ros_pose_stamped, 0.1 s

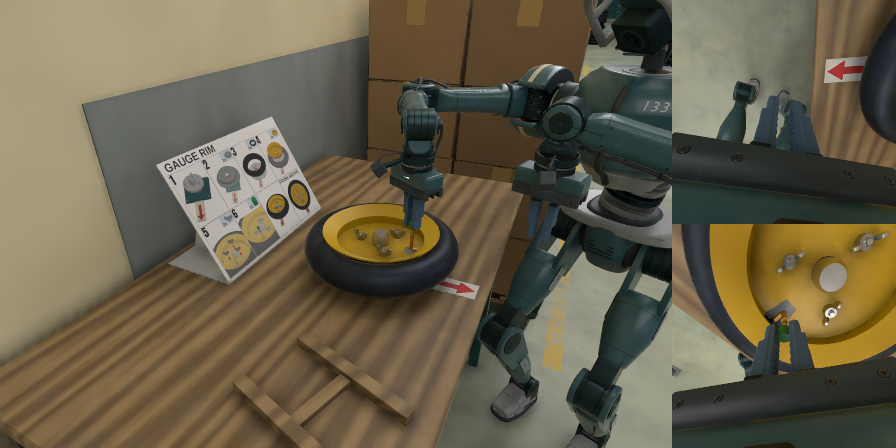R 531 -184 143, 1 0 -100, -8 -100 0, 13. L 441 41 184, 0 -1 -100, 15 -99 1, 14. Base. Camera 1141 376 584, -52 -71 -48, -80 60 -2
right_pose: {position: {x: 0.5310, y: -0.1843, z: 0.1426}, orientation: {x: -0.999, y: 0.039, z: -0.004, w: 0.002}}
right_gripper: {position: 0.0126}
left_pose: {position: {x: 0.4406, y: 0.0414, z: 0.1841}, orientation: {x: 0.997, y: 0.073, z: -0.002, w: 0.006}}
left_gripper: {position: 0.0139}
base: {forward: 0.0000, left: 0.0000, turn_left: 0.000}

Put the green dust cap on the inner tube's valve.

right_pose: {position: {x: 0.5303, y: -0.1846, z: 0.1347}, orientation: {x: -0.999, y: 0.044, z: -0.004, w: 0.002}}
right_gripper: {position: 0.0004}
